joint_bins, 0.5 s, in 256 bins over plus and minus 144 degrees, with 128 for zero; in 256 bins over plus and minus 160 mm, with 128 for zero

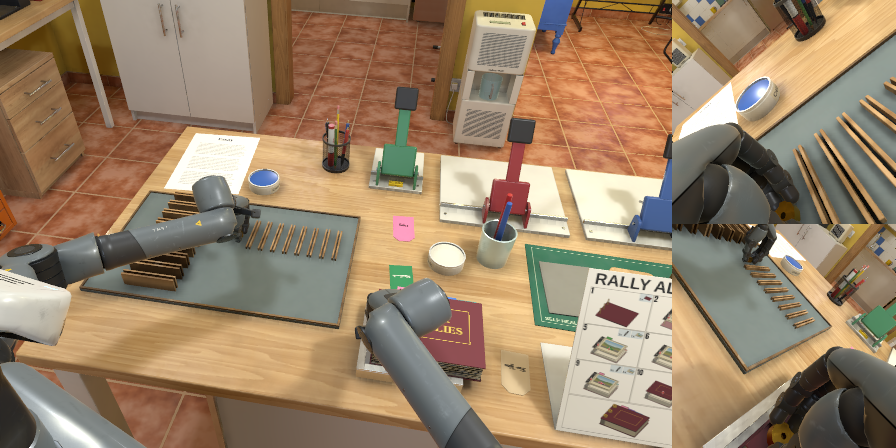R joints 48 66 -50 119 67 -59 20, 566 -123 93, -2 -1 -100, 74 68 -2, 16, tips 15 31 124, 25 62 125, 6 65 125, -13 40 62. L joints 47 52 -49 81 35 -68 64, 714 329 25, 0 2 -100, -91 -41 -1, 15, tips 17 -30 124, 25 -60 124, 6 -62 125, -14 -43 56. Torso joints 554. Base. Camera 12 -329 870, 66 37 -65, 50 -86 3

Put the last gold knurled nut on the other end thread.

129 120 124 131 104 105 172 1 126 118 131 128 131 128 128 133 129 128 128 127 128 128 128 128 128 128 128 0 128 126 127 128 129 128 128 129 127 128 128 128 128 128 128 128
